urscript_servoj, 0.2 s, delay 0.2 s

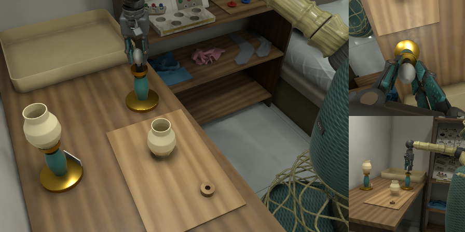R joints 117 36 78 88 -68 -95 -39, 793 -147 1003, 0 0 -100, 100 0 0, 32. Torso joints 438. Base. Camera 611 720 1597, 5 -71 -70, -100 -7 0
servoj([2.0439, 0.6260, 1.3602, 1.5432, -1.1934, -1.6573, -0.6737])
rq_move(182)
set_torso([0.438])
set_base([0.000, 0.000, 0.0000])

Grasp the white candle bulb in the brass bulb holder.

servoj([2.1091, 0.6120, 1.2586, 1.5464, -1.1378, -1.6017, 0.1629])
rq_move(191)
set_base([0.000, 0.000, -0.0003])
